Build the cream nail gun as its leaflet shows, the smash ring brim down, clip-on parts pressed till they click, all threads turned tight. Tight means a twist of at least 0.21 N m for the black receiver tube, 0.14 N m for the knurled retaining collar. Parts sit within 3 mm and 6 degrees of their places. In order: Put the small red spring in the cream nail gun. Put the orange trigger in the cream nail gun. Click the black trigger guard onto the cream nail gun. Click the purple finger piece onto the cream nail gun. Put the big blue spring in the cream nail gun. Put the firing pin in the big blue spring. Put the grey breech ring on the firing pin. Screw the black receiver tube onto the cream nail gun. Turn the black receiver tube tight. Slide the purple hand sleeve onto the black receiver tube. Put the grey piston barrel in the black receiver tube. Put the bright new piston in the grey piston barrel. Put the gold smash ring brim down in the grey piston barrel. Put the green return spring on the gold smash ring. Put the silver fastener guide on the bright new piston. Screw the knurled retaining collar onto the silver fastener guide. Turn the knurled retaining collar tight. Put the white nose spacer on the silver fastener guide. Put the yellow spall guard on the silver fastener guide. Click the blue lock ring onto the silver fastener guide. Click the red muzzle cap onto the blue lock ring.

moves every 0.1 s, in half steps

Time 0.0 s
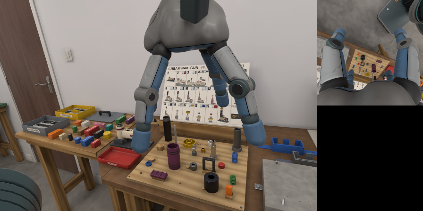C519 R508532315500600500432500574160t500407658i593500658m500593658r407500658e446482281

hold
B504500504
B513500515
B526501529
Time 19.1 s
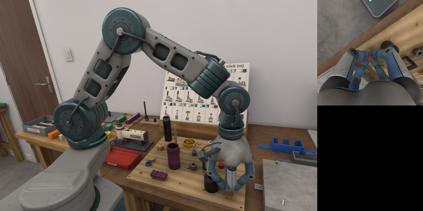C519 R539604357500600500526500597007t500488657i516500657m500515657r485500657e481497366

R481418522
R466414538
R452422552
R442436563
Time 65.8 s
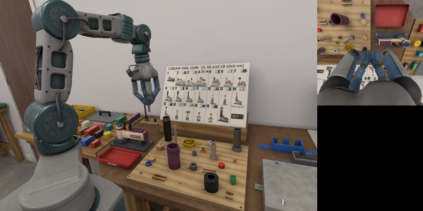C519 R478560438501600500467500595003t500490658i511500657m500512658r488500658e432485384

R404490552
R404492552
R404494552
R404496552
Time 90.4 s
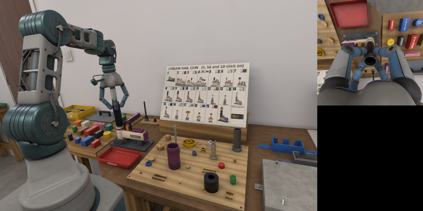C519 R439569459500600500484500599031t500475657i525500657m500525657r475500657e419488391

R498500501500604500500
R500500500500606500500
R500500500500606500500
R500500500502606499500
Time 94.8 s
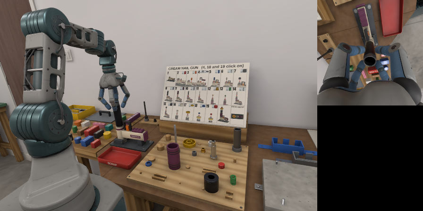C519 R439569459499600500402499481044t500468657i532500657m500532658r469500657e421487391

R500500500500394500500
R500500500500402500500t500505500i495500500m500494500r504500500e500500500
R500500500500438500500t500505500i495500500m500494500r504500500
R500500500500476500500t500505500i495500500m500494500r504500500
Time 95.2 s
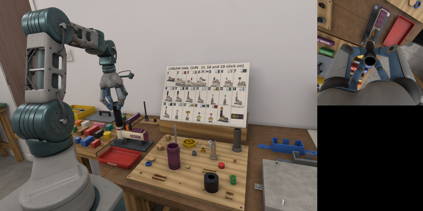C519 R439569459500600500427499431032t500474658i526500658m500525658r473500657e421486392

Rt500500499i500500499m500499500r504500501
Rt500502499i498500499m500496499r501500500
Rt500505498i493500497m500491496r505500497
R500500500502524499500t500510497i487500495m500486494r510500495
R500500500502564499500t500513495i482500492m500481491r516500492
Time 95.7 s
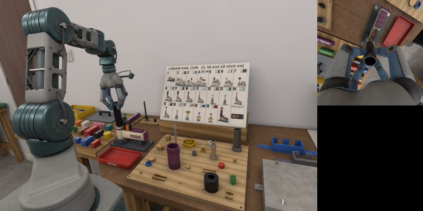C519 R439569459500600500424500435030t500475657i525500657m500524658r475500657e421486391

R500500500500594500500t500513494i481500491m500480490r517500492
R500500500498606501500t500514494i479500490m500478489r519500491
R500500500500606500500t500516492i477500488m500476487r521500489
R500500500500606500500i476500488m500475486r522500489
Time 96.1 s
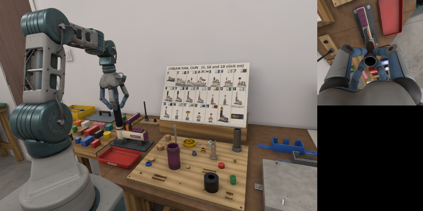C519 R439570459500600500400500502029t500475657i524500657m500524658r476500657e420487391

R500500500500606500500
R500500500500606500500
R500498500500608500500e490508501
R500498500500608500500
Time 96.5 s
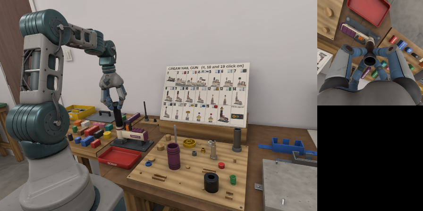C519 R439570459500600500430500572029t500475657i524500657m500523658r476500657e419488391

R499500498500606500500
R499500498500606500500
R499498498500606500500
R499500498500606500500
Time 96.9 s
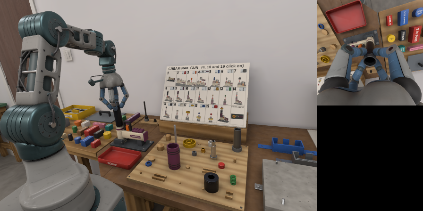C519 R439570459500600500501500600029t500475657i524500657m500524658r476500657e418488391

R499500498500606500500
R499498498501606502500
R499498498501606502500
R498498499500606500500
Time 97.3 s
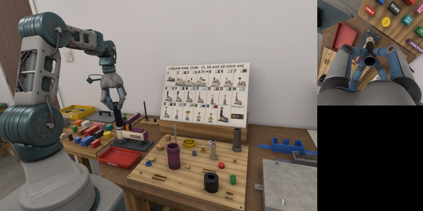C519 R439570459500600500571500570029t500475657i524500657m500524658r476500657e418489391

R498498499500606500500e492508502
R498500499500606500500
R498500499500606500500
R498498501500606500500
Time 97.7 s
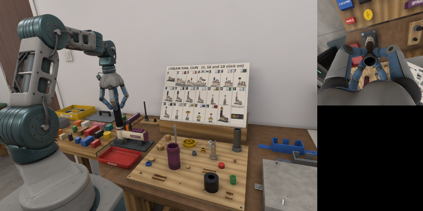C519 R439570459500600500600500500029t500476657i524500657m500524658r476500657e417490392

R498498501500606500500
R498498499500606500500
R498500501502606499500
R498500501502606499500
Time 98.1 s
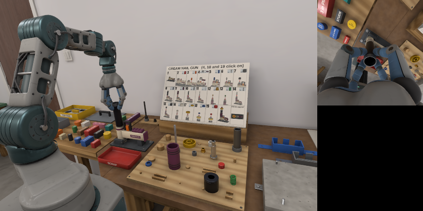C519 R439570459500600500571499430029t500476657i524500657m500524658r476500657e416490392

R498498501501606502500t500508497i488500495m500487494r512500495
R498498501501606502500t500501500i500500499m500501500r499500500e495510497
R498500501500582500500t500498500i502500500m500502500r498500500
R498500501500540500500t500496500i504500500m500504500r496500500
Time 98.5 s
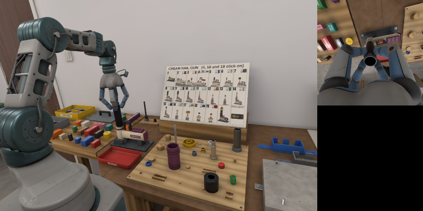C519 R439570459500600500508500400033t500474657i527500657m500526658r474500657e416492392

R500500500500488500500t500496500i503500500m500504500r495500500
R502500499500436500500t500497500r497500500
R500500500500404500500t500498500i502500500m500504500r498500500
R502500499500394500500i502500500
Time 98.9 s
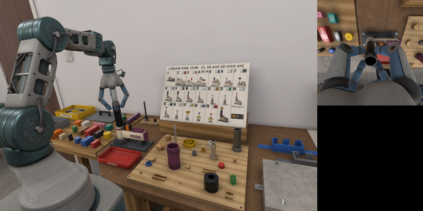C519 R439570459500600500542500409041t500470657i530500658m500530658r471500657e416491392

R502500499500394500500t500499500r498500500
R500498500500394500500t500499500
R500500500500394500500r499500501
R500500500500394500500
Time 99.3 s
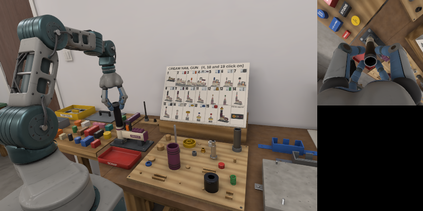C519 R439570459500600500594500465044t500469657i531500658m500532658r469500657e416490392

R502500499500394500500
R500500500500394500500e500500500
R500500500500394500500
R500500500500394500500
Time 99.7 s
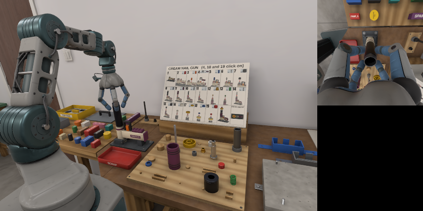C519 R439570459500600500591499540044t500469657i531500658m500532658r469500658e417490391

R502500499500394500500
R500500500498394501500
R500498500498394501500
R500500500500394500500e500500500
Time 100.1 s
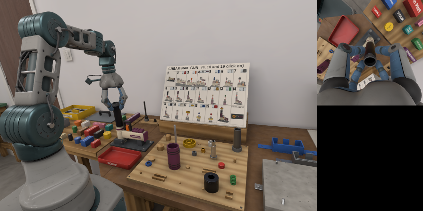C519 R439570459500600500537500593044t500469657i531500658m500532658r469500658e418488392

R502500499500394500500
R498500499500394500500
R500500500500394500500
R502500499500394500500
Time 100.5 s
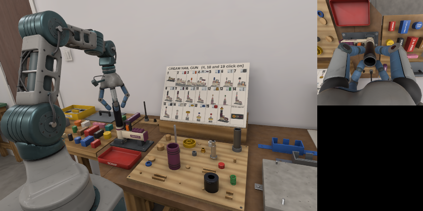C519 R439570459500600500461500592044t500469657i531500658m500532658r469500658e418488391

R500498500500394500500
R500500500500394500500
R501500502500396500500e501500502
R500500500500396500500
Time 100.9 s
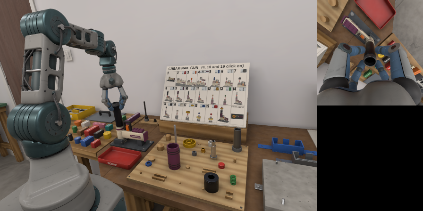C519 R439570459499600500408499538044t500469657i531500658m500532658r469500658e420487392

R498500501499394498500
R502500499500394500500
R502500499500394500500t500505500i495500500m500494500r506500500
R500500500500394500500
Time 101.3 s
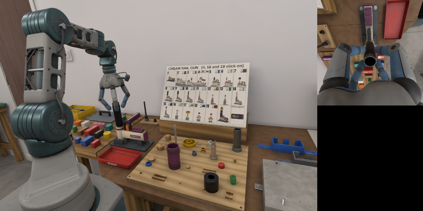C519 R439570459500600500407500463042t500470657i530500658m500531658r470500658e421486392

R498500501500416500500t500505500i495500500m500494500r506500500
R500500500500458500500t500505500i495500500m500494500r506500500
Rt500499500i499500500m500494500r503500500
Rt500503498i494500497m500493497r506500497
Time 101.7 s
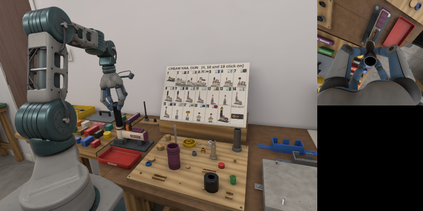C519 R439570459500600500428500431033t500473658i527500658m500525659r475500659e422486392

Rt500509495i485500493m500485492r515500492
R500500500500508500500t500516493i477500489m500477488r523500488
R500498500500544500500t500516493i476500488m500476487r524500487e491504498
R500498500502582499500i476500488
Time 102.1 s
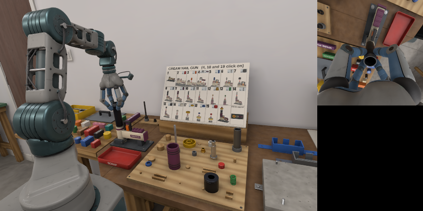C519 R439570459500600500415500447029t500475656i525500657m500524657r476500657e421486392

R499498498502602499500
R499498498500606500500
R500498500500606500500
R499498498500606500500
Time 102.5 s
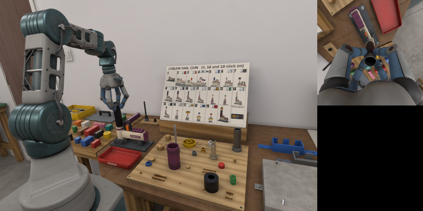C519 R439570459500600500402500522029t500475656i525500657m500524657r476500657e420487391

R499498498500606500500
R499498498500606500500
R499498498500606500500e490508501
R499498498500606500500
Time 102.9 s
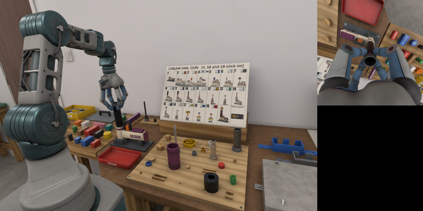C519 R439570459500600500446500584029t500475656i525500657m500524657r476500657e419488392

R499498498500606500500
R499498498500606500500
R498498499500606500500
R498498499500606500500
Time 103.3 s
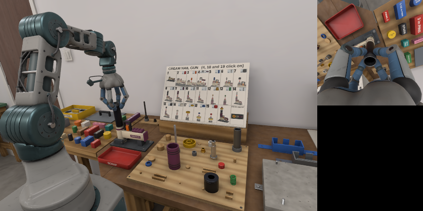C519 R439570459500600500520500598029t500475656i525500657m500524657r476500657e418489392

R498498499501606502500
R498498499500606500500
R498498499500606500500
R498498499500606500500
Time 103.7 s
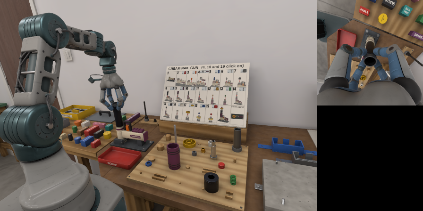C519 R439570459500600500583500555029t500475656i525500657m500524657r476500657e418489392

R498498501500606500500e492508500
R498498501500606500500
R498498501502606499500
R498498501502606499500
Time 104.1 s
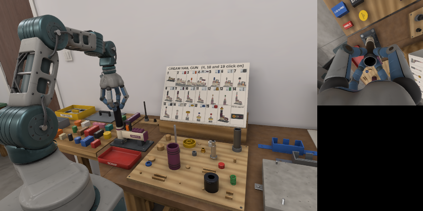C519 R439570459500600500598500481029t500475656i525500657m500524657r476500657e416490392

R498498501500606500500
R498498501500606500500
R498498501500606500500
R498498501500606500500t500511496i482499492m500482491r518499492
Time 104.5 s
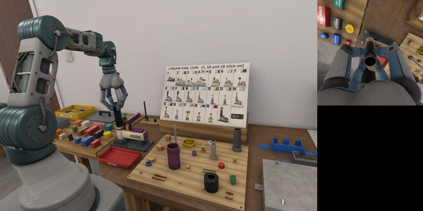C519 R439570459500600500557500418029t500475656i525500657m500524657r476500657e416491392

R500498500500606500500t500504499i494500498m500494498r506500498
R500498500500598500500t500499500i501500500m500501500r499500500
R500498500500564500500t500497500i503500500m500503500r497500500
R500498500500518500500t500496499i504500499m500504499r496500499e496506499
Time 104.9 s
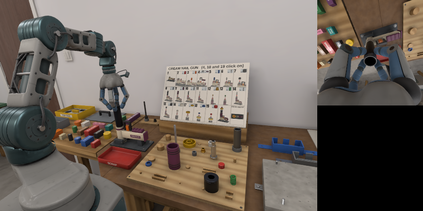C519 R439570459500600500503500400035t500473657i528500658m500527658r474500658e416491392

R500500500500460500500
R500500500500416500500t500499500i502500500m500503500r496500500
R502500501500398500500t500499501i502500500m500503500
R502500499500394500500t500499501
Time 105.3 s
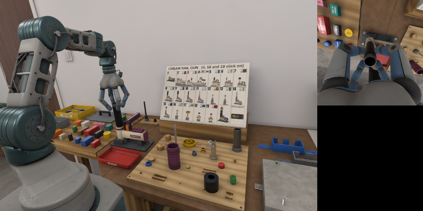C519 R439570459500600500558500419041t500470657i531500657m500530657r470500657e416491392

R498500499500394500500r498500500
R500500500500394500500t500499500
R500500500500394500500e500502500
R502500499500394500500
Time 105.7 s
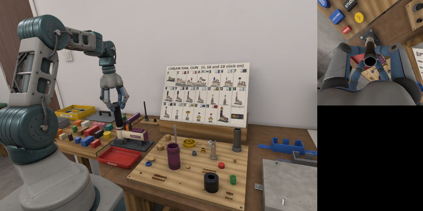C519 R439570459500600500599500483043t500469657i531500657m500531657r468500657e416490392

R500500500500394500500
R500500500500394500500
R500500500500394500500
R500500500498394501500
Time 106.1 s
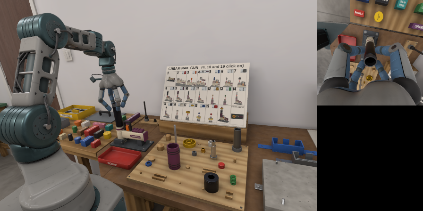C519 R439570459500600500582499557043t500469657i531500657m500531657r468500657e417489391

R500500500498394501500
R500500500500394500500e500500500
R500498500500394500500
R500498500500394500500
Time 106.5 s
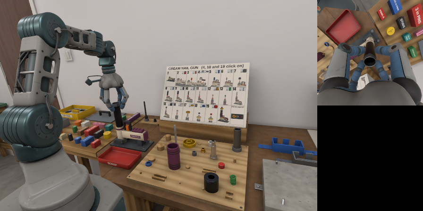C519 R439570459500600500518500598043t500469657i531500657m500531657r468500657e417489392

R502500499500394500500
R502500499500394500500
R499500498500394500500
R500500500500394500500
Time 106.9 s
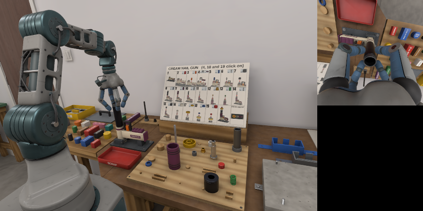C519 R439570459500600500444499583043t500469657i531500657m500531657r468500657e419488391

R500500500500394500500e499500502
R501500502499394498500
R498500501499394498500
R500500500500394500500
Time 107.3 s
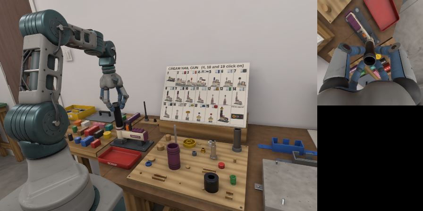C519 R439570459500600500402500520043t500469657i531500657m500531657r468500657e419487392

R502500499500394500500
R500500500500394500500t500504500i496500500m500496500r504500500
R500500500500394500500
R502500499500402500500t500504500m500496500r504500500
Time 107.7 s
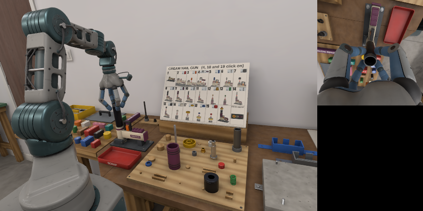C519 R439570459500600500416500445037t500472657i528500657m500528657r471500657e421486392

R499500498500438500500t500504500i496500500m500496500r504500500
R500498500500476500500t500504500i496500500m500496500r504500500
Rt500499500m500496500r504500500
R500500500t500503499i497500499m500496499r504500499
Rt500509496i488500494m500487494r513500494
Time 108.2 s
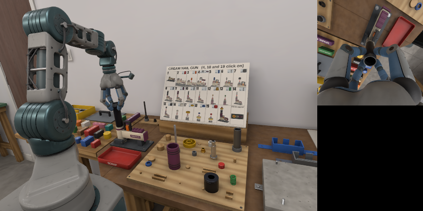C519 R439570459500600500428500431033t500473658i526500658m500526658r474500658e422486391

R500500500500524500500t500515493i479500489m500479489r521500489
R500500500500564500500t500516492i477500488m500477487r523500487e490506501
R500498500500594500500t500515493i478500489m500477488r522500488
R500498500500606500500r522500489
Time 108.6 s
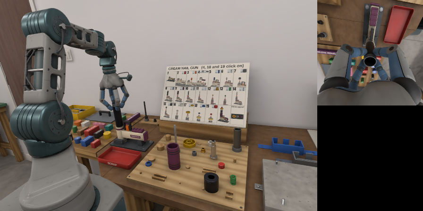C519 R439570459500600500407500464030t500475656i525500656m500524657r476500657e421487392

R500498500500608500500
R499498498500606500500
R499498498500606500500
R500498500500606500500
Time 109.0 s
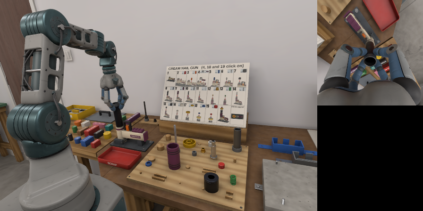C519 R439570459500600500408500540030t500475656i525500656m500524657r476500657e420487392

R500498500500606500500
R499498498500606500500e490508501
R499498498500606500500
R498498499500606500500
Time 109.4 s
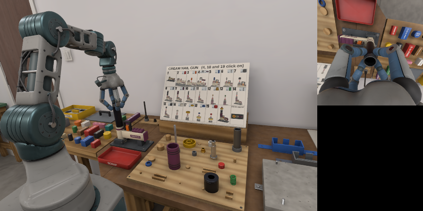C519 R439570459500600500463500593030t500475656i524500656m500524657r476500657e418489392

R500498500500606500500
R499498498500606500500
R499498498500606500500
R499498498500606500500
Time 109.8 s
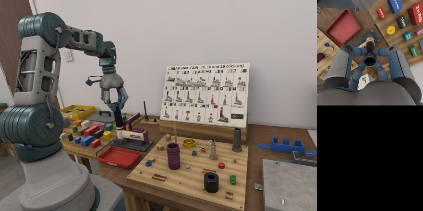C519 R439571459500600500539500592030t500475656i524500656m500524657r476500657e417489392

R498498499500606500500
R498498499501606502500
R500498500501606502500
R498498501500606500500e494508500
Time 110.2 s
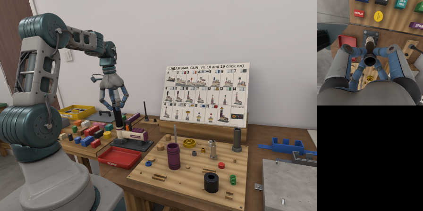C519 R439571459500600500592500539030t500475656i524500656m500524657r476500657e417489392

R498498501500606500500
R498498499500606500500
R498498501500606500500
R498498501500606500500
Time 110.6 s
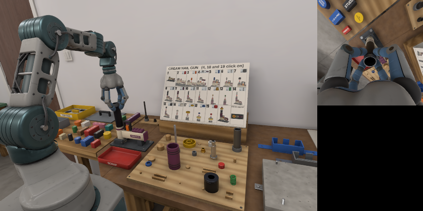C519 R439571459500600499593500463030t500475656i525500656m500524657r476500657e417491392

R498498501502606499500
R500498500502606499500
R498498501500606500500t500507497i489500495m500488495r512500495
R498498501500606500500t500501500i499500500m500501500r499500500
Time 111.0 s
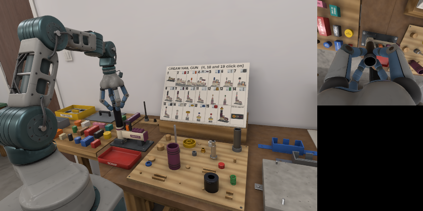C519 R439571459500600500540500408030t500475656i525500656m500524657r476500657e416491392

R500498500500584500500t500498500i502500500m500502500r498500500e494508500
R500498500500542500500t500496500i504500500m500504500r496500500
R499500498500488500500
R500500500500436500500
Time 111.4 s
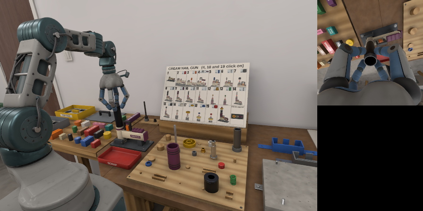C519 R439570459500600500509500400037t500472657i529500657m500528657r472500657e416492392

R500500500500404500500t500499500m500502500r498500500
R500500500500394500500t500499500i501500500m500502500r498500500
R502500499500394500500t500498500i502500500m500502500r498500500
R502500499500394500500
